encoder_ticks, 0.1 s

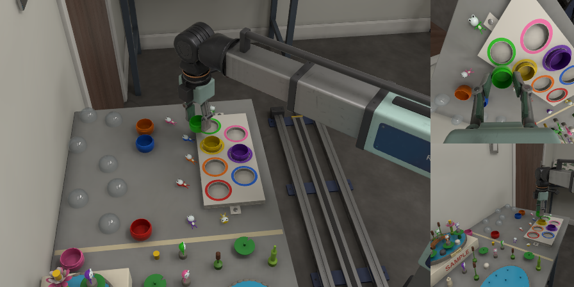R joints 84 88 128 135 0 -88 -83, 123 -719 64, 0 0 -100, 2 100 0, 43. Torso joints 624. Base. Camera 720 -100 861, -51 -48 -72, -68 73 0
3007,3051,128,135,2050,1044,1100,43,624,0,0,2048

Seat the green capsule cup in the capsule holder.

3041,3037,127,134,2046,1058,1067,37,624,0,0,2048
